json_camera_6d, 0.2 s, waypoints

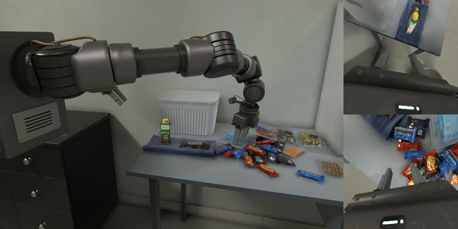R 266 99 924, -12 89 45, 72 -24 66, 48. L -239 -66 1134, 67 73 16, -11 31 -94, 55. Camera 1197, -2 -95 -31
{"right": {"position": [0.266, 0.099, 0.924], "rotation": [-0.686, -0.401, 0.607, 0.718, -0.236, 0.655], "gripper": 0.048}, "left": {"position": [-0.239, -0.066, 1.134], "rotation": [0.736, -0.610, -0.292, -0.115, 0.313, -0.943], "gripper": 0.055}}

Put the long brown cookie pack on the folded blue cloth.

{"right": {"position": [0.310, 0.113, 0.895], "rotation": [-0.588, -0.342, 0.733, 0.809, -0.242, 0.536], "gripper": 0.048}, "left": {"position": [-0.239, -0.066, 1.135], "rotation": [0.737, -0.610, -0.292, -0.114, 0.313, -0.943], "gripper": 0.055}}
